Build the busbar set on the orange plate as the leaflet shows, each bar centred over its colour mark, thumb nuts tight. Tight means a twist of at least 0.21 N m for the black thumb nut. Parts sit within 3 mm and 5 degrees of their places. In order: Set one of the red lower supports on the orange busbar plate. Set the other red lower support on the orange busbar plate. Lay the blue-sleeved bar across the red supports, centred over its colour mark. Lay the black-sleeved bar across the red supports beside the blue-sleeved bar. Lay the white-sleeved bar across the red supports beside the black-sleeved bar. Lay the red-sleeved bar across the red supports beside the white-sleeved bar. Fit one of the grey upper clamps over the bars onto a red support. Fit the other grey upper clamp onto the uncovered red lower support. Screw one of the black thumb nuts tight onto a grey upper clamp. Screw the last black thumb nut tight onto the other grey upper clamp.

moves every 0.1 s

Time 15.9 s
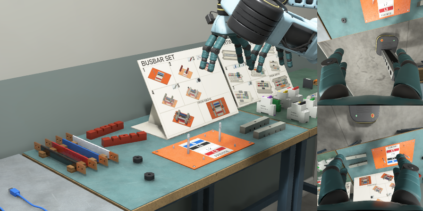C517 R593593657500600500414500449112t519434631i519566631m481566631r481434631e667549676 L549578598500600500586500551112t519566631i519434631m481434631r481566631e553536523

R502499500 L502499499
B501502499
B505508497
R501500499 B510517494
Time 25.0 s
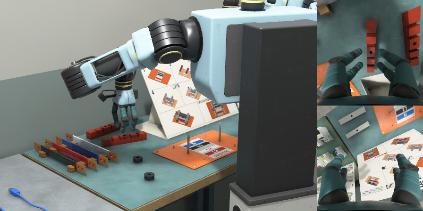C517 R568593719500600500406500467112t519434631i519566631m481566631r481434631e634553685 L473649671500600500457500590034t519525631i519475631m481475631r481525631e449589599

hold
hold
hold
hold
R501499498 L500500499
hold
hold
L500499499
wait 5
L500506500
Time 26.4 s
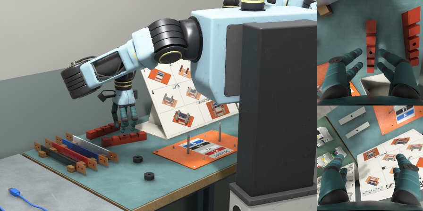C517 R568593719500600500406500467112t519434631i519566631m481566631r481434631e635553685 L473649671500600500457500590034t519525631i519475631m481475631r481525631e449589598

L499514501
L499523501
L500527500
L501526499
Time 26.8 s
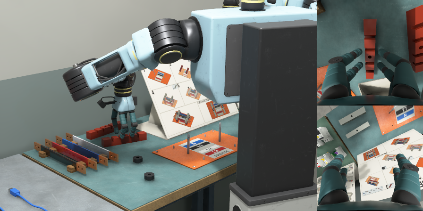C517 R568593719500600500406500467112t519434631i519566631m481566631r481434631e635553685 L472656672501600499457501590034t519525631i519475631m481475631r481525631e450591599

L501521499
L501513499
hold
hold
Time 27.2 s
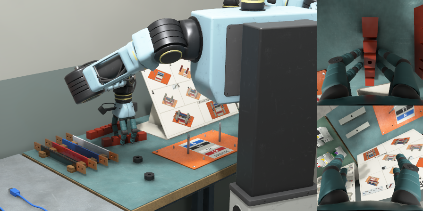C517 R568593719500600500406500467112t519434631i519566631m481566631r481434631e635553685 L473661672500600500457501590034t519525631i519475631m481475631r481525631e451593599

L500500499
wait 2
Lt500489500i500511500m500511500r500489500
Lt500492498i500513496m500513496r500487496
Lt500497500i500504500m500504500r500496500
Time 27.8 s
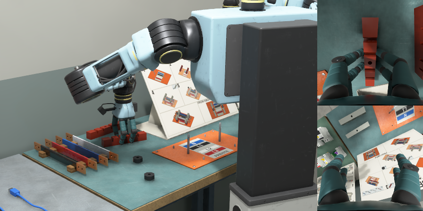C517 R568593719500600500406500467112t519434631i519566631m481566631r481434631e635553685 L472661672500600500457500590021t519519630i519482631m481482631r481518631e451593599

Lt500498500i500504499m500504499r500497499
Lt500484495i500523491m500523491r500477491
Lt500472486i500539476m500540476r500460476
Lt500467480i500545466m500545466r500454466
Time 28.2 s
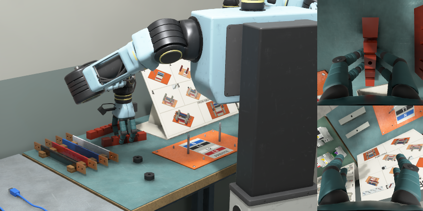C517 R568593719500600500406500467112t519434631i519566631m481566631r481434631e635553685 L472661672500600500457500590017t519516630i519483631m481483631r481517630e451593599

Lt500469481i500544467m500544467r500456467
L501493499t500471483i500543468m500543468r500457469
L501484499r500458469
L504471497500502501500
